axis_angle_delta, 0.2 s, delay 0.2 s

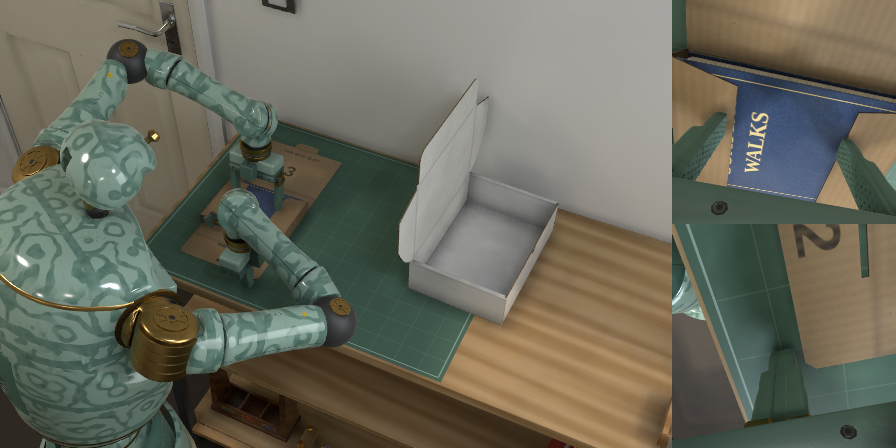R 375 -15 832, -1 0 -100, 88 48 -1, 0. L 512 159 860, -11 -5 -99, 46 -89 -1, 97. Base. Camera -150 -1126 2269, 39 57 -72, 81 -58 -2

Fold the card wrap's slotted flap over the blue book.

right position: 0.6 0.3 -0.1
left position: -0.3 0.1 -1.2; rotation: -0.44 0.90 0.00 1.0; gripper: 9.7
base: 0.0 0.0 0.0
